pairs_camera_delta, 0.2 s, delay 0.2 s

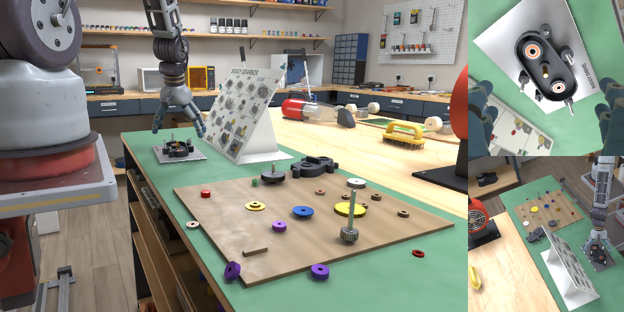R -173 -84 1070, 1 86 51, -98 -9 17, 126, tips 18 -73 147, 18 74 147, -18 73 147, -18 -73 147. Base. Camera 289, 0 -96 -27

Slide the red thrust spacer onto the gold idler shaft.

position x=+34 y=-29 z=-51 rotation rx=+0.1 ry=+6.8 rz=+1.9 grip=-24 thumb thumb_x=+0 thumb_y=+16 thumb_z=+0 index index_x=+0 index_y=-15 index_z=+0 middle middle_x=+0 middle_y=-15 middle_z=+0 ring ring_x=+0 ring_y=+16 ring_z=+0 | base forward=+0 left=+0 turn_left=+0.0
